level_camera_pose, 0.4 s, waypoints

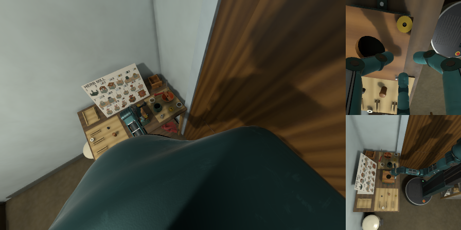R -251 764 349, -1 100 3, 23 3 -97, 37, tips 0 -27 153, 23 13 152, -23 13 153. Base. Camera 1702, 0 89 45, 100 0 0
R437691337499600503523503403037t500500500i500500500m500500500 B500500500

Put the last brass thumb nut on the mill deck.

R409693311499600501530501405037
